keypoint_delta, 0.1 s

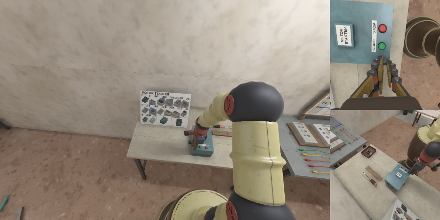R 208 849 417, 0 100 -1, -2 -1 -100, 7. Base. Camera 972, 0 75 67, 100 0 0

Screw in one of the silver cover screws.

R502499504510501490489501511 B500500500
